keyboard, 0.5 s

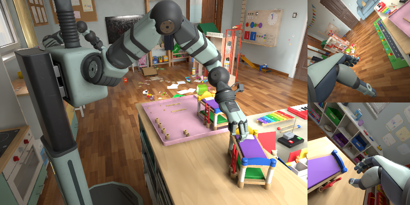R 247 380 532, 6 100 -4, 20 -5 -98, 24, tips 13 21 105, 20 58 105, 6 58 105, -8 34 55. L -323 287 1329, -1 100 0, -74 -1 -67, 81, tips 13 10 103, 18 -89 104, 3 -89 105, -11 -90 102. Base. Camera 572, -3 42 91, 100 6 0

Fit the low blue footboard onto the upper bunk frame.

R> a86 r29 w47 q25 L> w1
